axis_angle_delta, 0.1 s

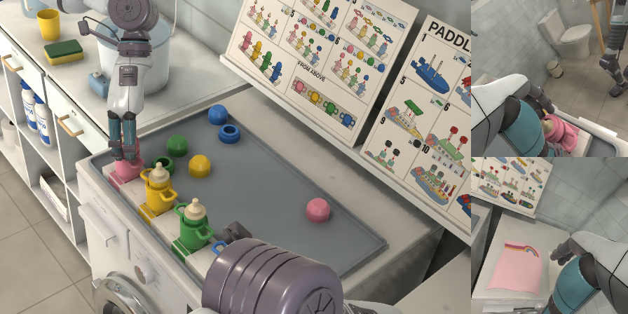R 770 -378 303, 1 0 -100, 100 0 1, 119, tips 21 -14 152, 30 130 154, 6 130 154. L 608 295 120, 1 2 -100, 19 98 2, 56, tips 21 -20 153, 34 -97 155, 9 -96 154. Camera 531 -653 912, 23 71 -66, 96 -26 6

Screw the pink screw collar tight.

right position: 0.0 0.0 0.0; rotation: -0.96 0.12 -0.25 0.1; index: 0.0 0.0 0.0; middle: 0.0 0.0 0.0
left position: 0.0 0.1 0.1; rotation: -0.05 -0.04 1.00 24.2; gripper: 5.7; thumb: 0.0 0.1 0.0; index: 0.0 0.0 0.0; middle: 0.0 0.0 0.0
